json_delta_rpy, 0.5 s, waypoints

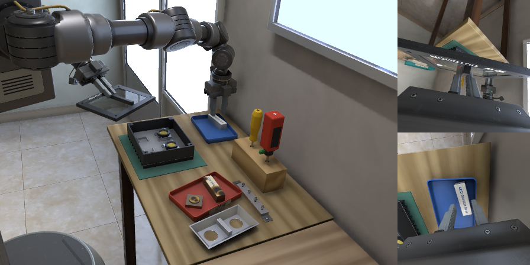R 691 -252 56, 0 0 -100, 97 -23 0, 36. L 390 -8 122, 21 -79 -58, 96 27 -1, 11. Base. Camera -219 -1026 658, 63 59 -50, 71 -70 6

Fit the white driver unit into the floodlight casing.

{"right": {"position": {"x": 0.8, "y": 2.5, "z": -28.6}, "rotation": {"roll": 0.0, "pitch": 0.0, "yaw": 0.5}}, "left": {"position": {"x": -0.5, "y": 0.2, "z": 0.7}, "rotation": {"roll": -0.3, "pitch": -0.1, "yaw": 0.0}, "grip": 0.00}, "base": {"forward": 0.2, "left": 0.0, "turn_left": 0.0}}
